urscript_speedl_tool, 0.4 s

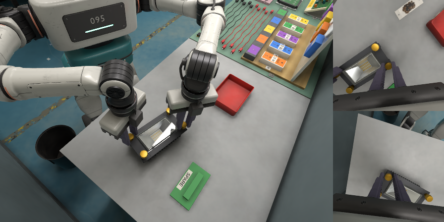R -76 539 254, 0 100 0, 48 0 88, 30. L 96 539 304, 0 100 0, 96 0 26, 21. Base. Camera 613, 6 84 55, 100 -7 0

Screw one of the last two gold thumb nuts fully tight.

speedl(in_tool([0.000, 0.001, 0.000, 0.00, 0.00, 1.19]), a=5) # right
rq_move(255) # right
speedl(in_tool([0.000, 0.000, 0.000, 0.00, 0.00, -1.18]), a=5) # left
rq_move(183) # left
set_base([0.000, 0.000, 0.000])
